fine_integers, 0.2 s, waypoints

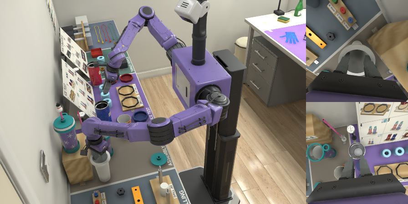R 487 -246 1065, 42 -1 -91, 0 -100 1, 20. L 590 133 943, 0 0 -100, 62 -78 0, 44. Base. Camera 547 1139 2019, -18 -77 -62, -96 27 -6
48686,-24617,106497,30608,17,6777,2007,58997,13293,94299,-29667,-10311,-22,4360,0,0,0

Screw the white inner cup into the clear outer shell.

48738,-24568,106456,30609,17,6767,2007,58989,13324,94046,-29736,-10190,-34,5646,12,1,-4
